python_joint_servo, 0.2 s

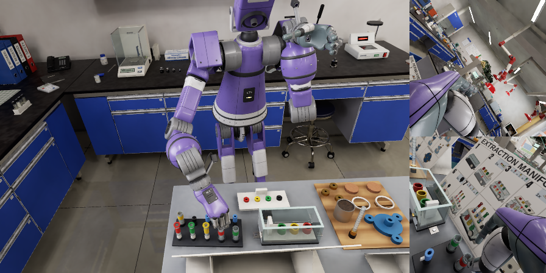R joints 44 30 -11 81 47 -75 -13, 557 -269 962, -3 8 -100, 94 34 0, 17, tips 15 24 124, 15 69 125, 7 44 74, -10 40 66. L joints 68 -11 -21 133 -11 -97 100, 456 3 1468, 68 -73 7, -73 -68 -4, 96, tips 15 12 123, 21 -106 124, 4 -106 125, -13 -107 122. Torso joints 523. Base. Camera 1079 -380 1670, -81 13 -58, 20 98 -7
right.servo_j([0.764, 0.524, -0.185, 1.420, 0.812, -1.301, -0.225])
right.gripper.move(0.017)
right.move_thumb(0.015, 0.024, 0.124)
right.move_index(0.015, 0.069, 0.125)
right.move_middle(0.007, 0.044, 0.074)
right.move_ring(-0.010, 0.040, 0.066)
left.servo_j([1.187, -0.193, -0.368, 2.325, -0.197, -1.694, 1.752])
left.gripper.move(0.096)
left.move_thumb(0.015, 0.012, 0.123)
left.move_index(0.021, -0.106, 0.124)
left.move_middle(0.004, -0.106, 0.125)
left.move_ring(-0.013, -0.107, 0.122)
torso.move(0.523)
base.move(0.000, 0.000, 0.000)

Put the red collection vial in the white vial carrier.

right.servo_j([0.749, 0.516, -0.188, 1.395, 0.809, -1.267, -0.245])
right.move_middle(0.006, 0.044, 0.073)
right.move_ring(-0.010, 0.040, 0.067)
